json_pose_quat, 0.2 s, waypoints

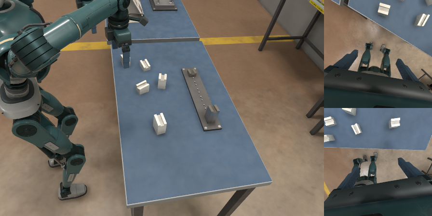R 373 -300 1250, 0 0 -100, 0 -100 0, 110. L 349 46 1185, 0 0 -100, 0 -100 0, 110. Base. Camera 142 -1008 1813, 35 56 -75, 89 -44 9
{"right": {"position": [0.373, -0.300, 1.250], "rotation": [0.001, 1.000, 0.000, 0.001], "gripper": 0.110}, "left": {"position": [0.349, 0.046, 1.185], "rotation": [0.002, 1.000, 0.000, 0.001], "gripper": 0.110}, "base": [0.000, 0.000, 0.000]}

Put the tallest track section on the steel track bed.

{"right": {"position": [0.373, -0.302, 1.249], "rotation": [0.000, 1.000, 0.000, 0.000]}, "left": {"position": [0.350, 0.044, 1.184], "rotation": [0.000, 1.000, 0.000, 0.000]}, "base": [0.013, -0.017, -0.063]}
